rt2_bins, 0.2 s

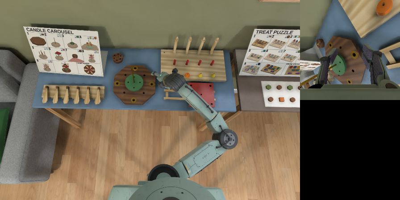R 791 24 92, 46 36 -81, -49 -66 -57, 71. Base. Camera 251 56 1236, 33 1 -94, 2 -100 0

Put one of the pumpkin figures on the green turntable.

0 136 106 129 143 172 76 154 128 128 128
